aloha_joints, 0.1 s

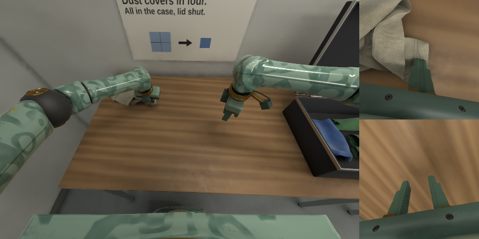R joints 91 44 -94 109 106 -97 29, 476 -185 124, 11 1 -99, -92 38 -10, 33. L joints 78 19 -92 59 83 -68 59, 651 146 17, 35 -4 -94, -13 -99 -1, 0. Torso joints 321. Base. Head 0 54. Camera 145 0 547, 58 0 -81, 0 -100 0
[1.364, 0.332, -1.598, 1.029, 1.441, -1.186, 1.026, 0.00, 1.583, 0.762, -1.641, 1.910, 1.844, -1.684, 0.504, 0.30, 0.321, 0.000, 0.000, 0.000, 0.002, 0.949]

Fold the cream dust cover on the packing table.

[1.361, 0.333, -1.609, 1.095, 1.453, -1.237, 1.103, 0.01, 1.583, 0.762, -1.641, 1.909, 1.845, -1.685, 0.504, 0.30, 0.321, 0.000, 0.000, 0.000, 0.002, 0.948]
